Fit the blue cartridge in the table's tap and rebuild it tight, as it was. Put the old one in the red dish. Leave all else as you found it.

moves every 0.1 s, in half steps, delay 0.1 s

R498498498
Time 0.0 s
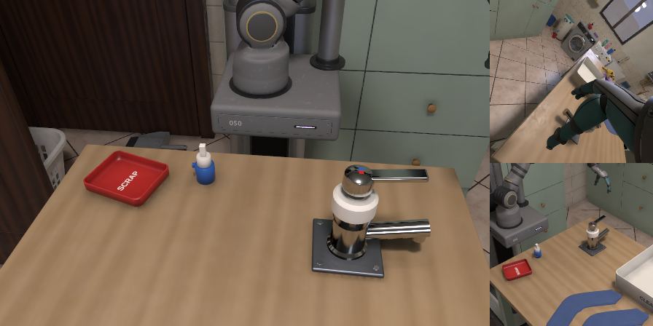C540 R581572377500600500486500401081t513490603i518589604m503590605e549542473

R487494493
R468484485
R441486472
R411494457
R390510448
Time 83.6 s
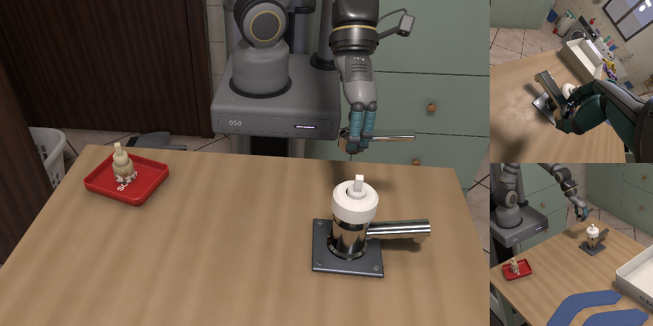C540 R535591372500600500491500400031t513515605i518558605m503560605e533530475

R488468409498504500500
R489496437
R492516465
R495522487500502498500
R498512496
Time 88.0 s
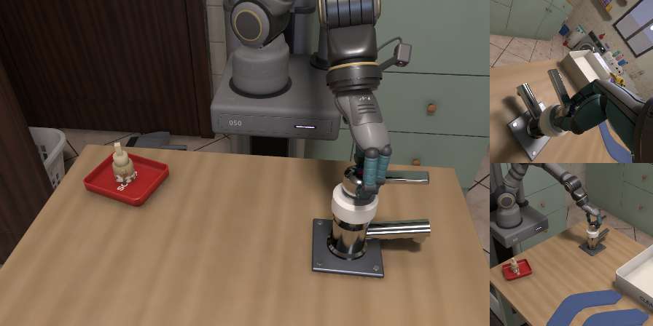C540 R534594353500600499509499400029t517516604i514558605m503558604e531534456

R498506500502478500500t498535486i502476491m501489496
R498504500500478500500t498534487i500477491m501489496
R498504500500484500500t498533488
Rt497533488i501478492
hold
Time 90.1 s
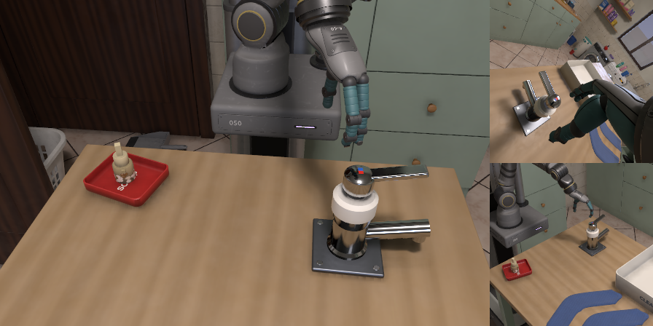C540 R524576366500600499523499403074t513496604i518583605m503583605e513525469

R446480560
R468486538
hold
hold
hold
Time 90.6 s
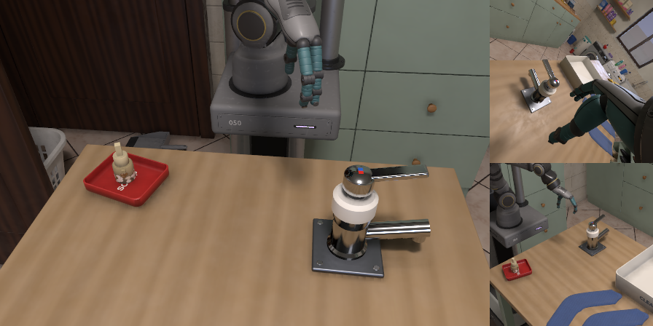C540 R514572378500600500523500403075t513495604i518583605m504583605e488525479

hold
hold
hold
hold
hold
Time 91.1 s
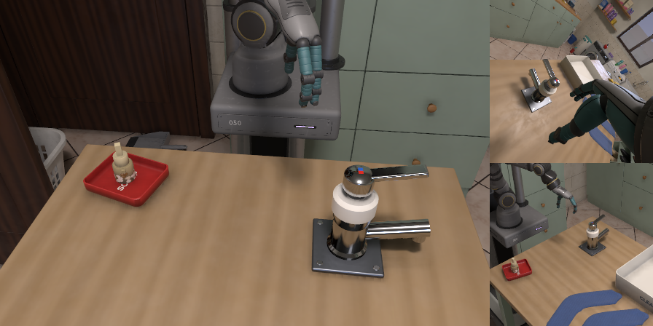C540 R514572378500600500523500403075t513495604i518583605m504583605e489525479

hold
hold
hold
hold
hold
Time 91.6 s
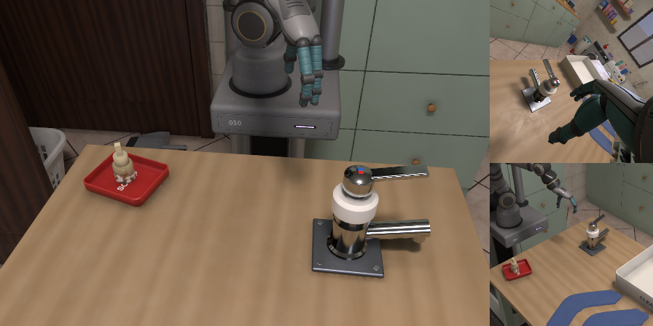C540 R514572378500600500523500403075t513495604i518583605m504583605e489525479

done
